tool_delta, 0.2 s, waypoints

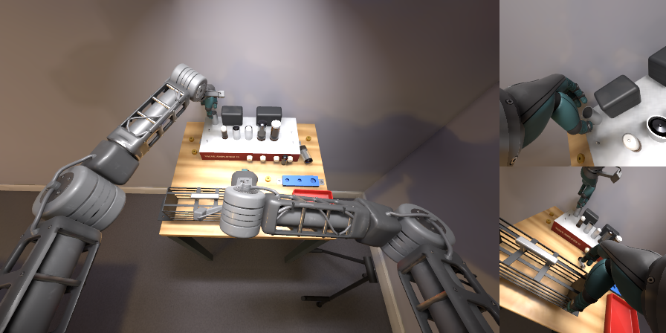R -25 528 216, 0 100 0, 3 0 100, 89, tips 15 -5 124, 24 98 126, 7 98 125, -10 41 66. L -142 530 561, 0 100 1, -2 1 -100, 39, tips 15 -20 124, 24 -74 125, 6 -74 125, -10 -40 66. Head 1 59. Camera 649, 0 86 51, 100 0 0

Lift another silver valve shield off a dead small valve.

R501500500500500500501t500499500i500500500m500500500r500500500 L563534456500500500501t500500500i500500500m500500500r500500500 E499500
